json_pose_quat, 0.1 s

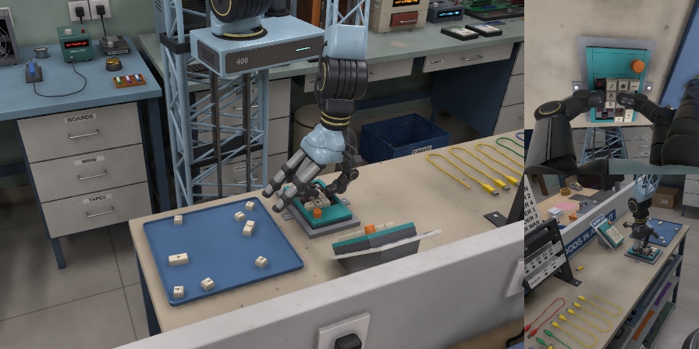R 612 -100 41, -1 -8 -100, -14 -99 9, 15, tips 0 -21 158, 30 122 159, 0 18 160, -30 120 161. Camera 1317 -691 686, -71 44 -55, 52 86 1
{"arm": {"position": [0.612, -0.100, 0.041], "rotation": [0.043, 0.996, -0.072, -0.004], "gripper": 0.015, "thumb": [0.000, -0.021, 0.158], "index": [0.030, 0.122, 0.159], "middle": [0.000, 0.018, 0.160], "ring": [-0.030, 0.120, 0.161]}}

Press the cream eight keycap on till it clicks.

{"arm": {"position": [0.612, -0.100, 0.045], "gripper": 0.016, "index": [0.030, 0.123, 0.158], "middle": [0.000, 0.017, 0.160], "ring": [-0.030, 0.123, 0.158]}}
